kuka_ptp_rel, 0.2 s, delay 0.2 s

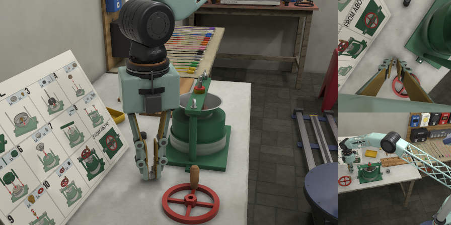R joints -47 71 49 0 59 -68, 753 769 35, 0 0 -100, -91 -42 0, 16. Torso joints 145. Camera 560 1462 517, 19 -88 -43, -98 -21 -1

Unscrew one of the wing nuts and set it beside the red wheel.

PTP_REL {A1 0.01, A2 0.15, A3 -0.21, A4 0.00, A5 0.18, A6 0.01}
GRIP(43.8)
